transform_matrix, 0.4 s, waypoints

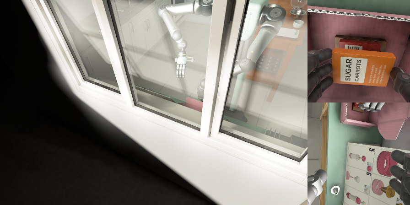R 439 -236 304, 40 24 -89, 85 27 45, 90, tips 0 -55 145, 23 53 147, 0 53 147, -23 53 146. L 538 -8 86, 9 2 -100, -13 99 1, 81, tips 0 55 145, 23 -44 147, 0 -44 147, -23 -45 147. Base. Camera 1530 461 1365, -49 -48 -72, -61 79 -11
right matrix: -0.346 0.850 0.397 0.439 0.933 0.266 0.242 -0.236 0.100 0.455 -0.885 0.304; gripper: 0.090; thumb: 0.000 -0.055 0.145; index: 0.023 0.053 0.147; middle: 0.000 0.053 0.147; ring: -0.023 0.053 0.146
left matrix: -0.987 -0.129 0.092 0.538 -0.127 0.992 0.022 -0.008 -0.094 0.010 -0.996 0.086; gripper: 0.081; thumb: 0.000 0.055 0.145; index: 0.023 -0.044 0.147; middle: 0.000 -0.044 0.147; ring: -0.023 -0.045 0.147
base: 0.000 0.000 0.000

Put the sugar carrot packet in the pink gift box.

right matrix: -0.345 0.850 0.398 0.440 0.933 0.266 0.243 -0.237 0.101 0.455 -0.885 0.304; gripper: 0.091
left matrix: -0.985 -0.146 0.093 0.538 -0.143 0.989 0.042 -0.012 -0.098 0.028 -0.995 0.057; gripper: 0.066; thumb: 0.000 0.048 0.146; index: 0.023 -0.039 0.146; middle: 0.000 -0.041 0.147; ring: -0.023 -0.040 0.147
